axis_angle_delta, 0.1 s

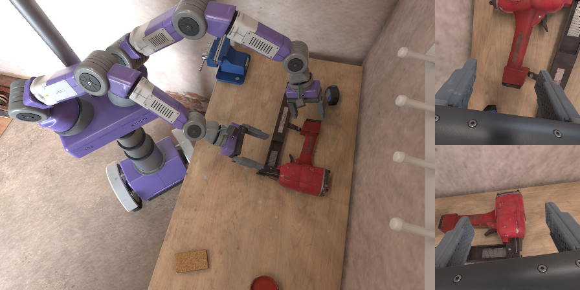R 532 390 237, 63 67 -40, 74 -67 4, 94. L 500 596 228, 42 12 -90, -67 -63 -39, 77. Camera 796 155 1084, -38 14 -91, 49 87 -8

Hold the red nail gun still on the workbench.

right position: 0.4 2.0 -0.2; rotation: -0.12 -0.67 -0.73 1.3
left position: 2.3 0.6 -0.3; rotation: 0.57 0.55 -0.61 4.9
